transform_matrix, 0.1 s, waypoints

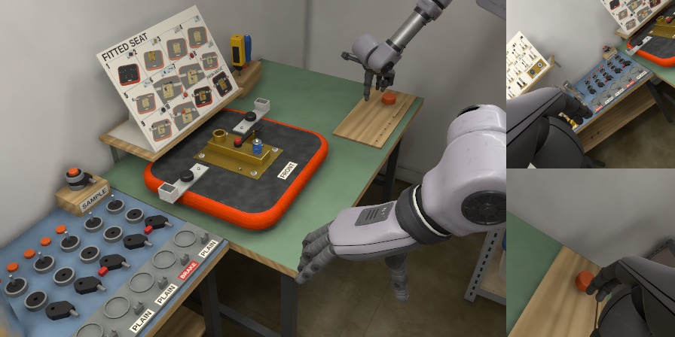R -12 -612 97, -1 0 -100, -82 -57 0, 68, tips 15 5 125, 24 88 125, 5 89 125, -11 40 66, -27 38 59. L 475 325 405, 6 6 -100, -74 67 0, 96, tips 15 12 123, 26 -105 124, 5 -106 125, -16 -106 122, -40 -102 103. Base. Camera 677 680 893, -16 -77 -62, -97 22 -3
right matrix: 0.568 -0.823 -0.006 -0.012 -0.823 -0.568 0.000 -0.612 -0.004 0.004 -1.000 0.097; gripper: 0.068; thumb: 0.015 0.005 0.125; index: 0.024 0.088 0.125; middle: 0.005 0.089 0.125; ring: -0.011 0.040 0.066; little: -0.027 0.038 0.059
left matrix: -0.666 -0.743 0.058 0.475 -0.741 0.669 0.064 0.325 -0.086 0.000 -0.996 0.405; gripper: 0.096; thumb: 0.015 0.012 0.123; index: 0.026 -0.105 0.124; middle: 0.005 -0.106 0.125; ring: -0.016 -0.106 0.122; little: -0.040 -0.102 0.103
base: 0.000 0.000 0.000

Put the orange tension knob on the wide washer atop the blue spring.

right matrix: 0.526 -0.851 -0.004 -0.076 -0.851 -0.526 0.002 -0.655 -0.004 0.003 -1.000 0.087; thumb: 0.015 0.006 0.124; middle: 0.005 0.088 0.126; ring: -0.012 0.041 0.065; little: -0.028 0.039 0.058
left matrix: -0.669 -0.741 0.056 0.475 -0.739 0.671 0.059 0.325 -0.081 -0.002 -0.997 0.405
base: -0.001 0.000 0.000
